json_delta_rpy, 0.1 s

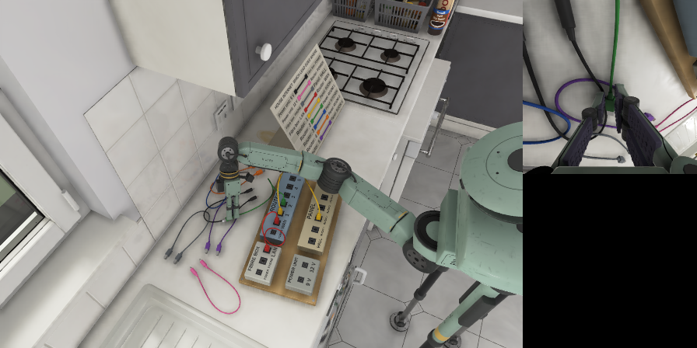R 867 6 25, -10 41 -91, -64 68 37, 14. Base. Camera 458 652 1197, 25 -56 -79, -94 -33 -6

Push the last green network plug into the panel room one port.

{"arm": {"position": {"x": -0.4, "y": 0.3, "z": 0.9}, "rotation": {"roll": -0.2, "pitch": -0.2, "yaw": 0.3}, "grip": 0.00}}
